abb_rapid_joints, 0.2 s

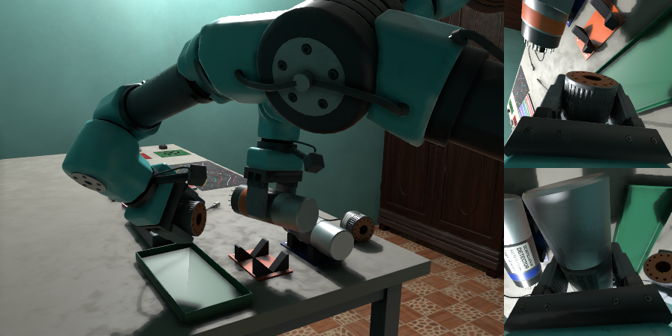R joints -23 51 86 -14 47 45, 680 0 119, 2 16 -99, 21 97 16, 58. L joints -3 65 46 28 79 4, 781 106 110, -16 -73 -66, -19 68 -71, 57. Camera 297 616 359, 55 -80 -23, -83 -56 0
T_ROB_R: MoveAbsJ [-22.8,51.1,86.3,-14.4,46.8,44.8], vmax, fine, tool0;
T_ROB_R: g_MoveTo 57.7;
T_ROB_L: MoveAbsJ [-2.9,64.8,46.3,28.3,79.3,3.5], vmax, fine, tool0;
T_ROB_L: g_MoveTo 57.3;

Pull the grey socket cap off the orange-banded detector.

T_ROB_R: MoveAbsJ [-23.0,53.0,85.3,-21.1,47.9,57.0], vmax, fine, tool0;
T_ROB_R: g_MoveTo 47.8;
T_ROB_L: MoveAbsJ [-2.8,64.7,46.5,28.2,79.2,3.4], vmax, fine, tool0;
T_ROB_L: g_MoveTo 47.6;
